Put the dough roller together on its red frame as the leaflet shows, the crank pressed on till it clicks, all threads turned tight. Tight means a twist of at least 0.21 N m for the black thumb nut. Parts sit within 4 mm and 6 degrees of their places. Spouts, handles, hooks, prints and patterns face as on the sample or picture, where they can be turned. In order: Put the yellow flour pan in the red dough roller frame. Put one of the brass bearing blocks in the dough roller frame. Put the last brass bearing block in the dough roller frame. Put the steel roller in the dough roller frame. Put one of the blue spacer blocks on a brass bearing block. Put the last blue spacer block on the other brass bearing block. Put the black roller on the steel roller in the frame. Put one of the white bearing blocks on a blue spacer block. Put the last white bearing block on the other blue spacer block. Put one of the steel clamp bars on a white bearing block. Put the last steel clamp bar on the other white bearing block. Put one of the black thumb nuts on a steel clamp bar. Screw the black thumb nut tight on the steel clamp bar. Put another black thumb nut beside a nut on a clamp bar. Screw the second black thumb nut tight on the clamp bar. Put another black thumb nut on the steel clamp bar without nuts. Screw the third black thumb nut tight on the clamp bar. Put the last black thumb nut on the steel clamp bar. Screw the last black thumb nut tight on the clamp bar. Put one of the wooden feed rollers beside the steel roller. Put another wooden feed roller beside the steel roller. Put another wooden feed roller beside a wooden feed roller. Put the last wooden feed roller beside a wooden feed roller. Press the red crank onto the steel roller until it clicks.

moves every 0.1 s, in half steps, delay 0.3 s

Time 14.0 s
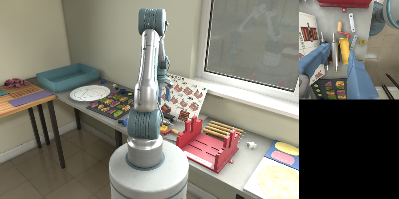C526 R515660569500600500414500449051e503533497

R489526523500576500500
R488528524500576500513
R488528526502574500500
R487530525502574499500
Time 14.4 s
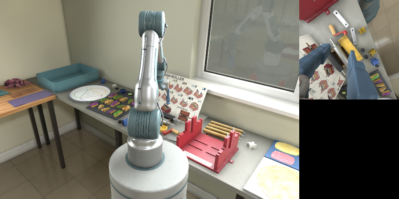C526 R512665574500600500400500502051e503536504

R487530524502574499500
R488530525502574499500
R489530523501574499500
R490532521500574500500
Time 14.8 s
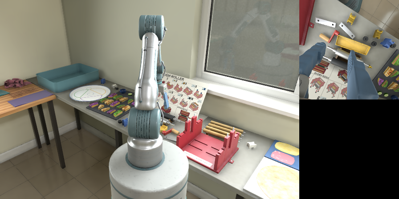C526 R510672580500600500417500555064e502541512

R490534520502574501500
R491534520502576501500
R491534516501576498500
R494534513500574498500
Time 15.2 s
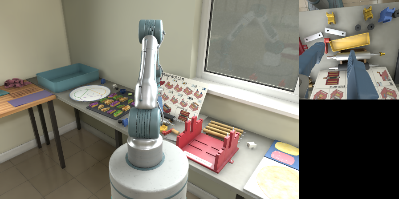C526 R507679586500600499459501591064e502546519

R494536510502568500500
R495536509502562500500
R497536503500550500500
R498530501502536499500
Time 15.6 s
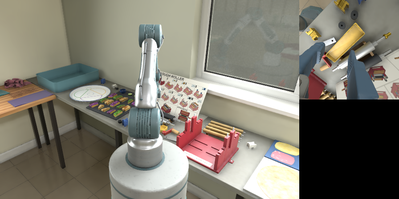C526 R506688590500600499515501599064e501552526

R499520498502520499500
R498510497
R499504498
hold
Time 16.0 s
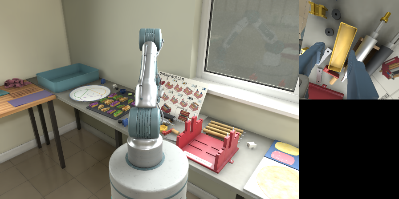C526 R505696592500600500551500586064e501557531

R501498497
hold
hold
hold
